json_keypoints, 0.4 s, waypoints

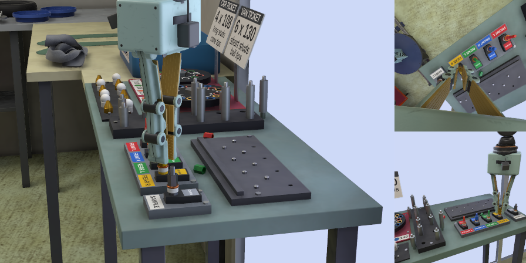R 591 -390 870, 1 0 -100, 74 -67 1, 12. Camera -410 -229 1208, 93 -20 -29, -21 -98 0
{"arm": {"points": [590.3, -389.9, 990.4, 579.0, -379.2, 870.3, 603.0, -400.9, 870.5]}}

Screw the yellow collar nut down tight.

{"arm": {"points": [591.2, -390.3, 989.4, 583.8, -378.0, 869.5, 597.5, -402.4, 869.4]}}
